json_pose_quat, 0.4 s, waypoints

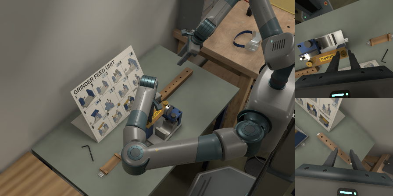R 542 -206 188, 39 3 -92, 39 -91 14, 49. L 520 203 122, -1 0 -100, 33 95 0, 34. Camera 72 1131 1487, 28 -59 -76, -88 -48 4
{"right": {"position": [0.542, -0.206, 0.188], "rotation": [0.029, 0.956, 0.212, 0.199], "gripper": 0.049}, "left": {"position": [0.520, 0.203, 0.122], "rotation": [0.003, -0.165, -0.986, -0.001], "gripper": 0.034}}

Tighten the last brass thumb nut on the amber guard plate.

{"right": {"position": [0.543, -0.206, 0.188]}, "left": {"position": [0.522, 0.202, 0.122], "rotation": [0.001, 0.342, -0.940, -0.001]}}
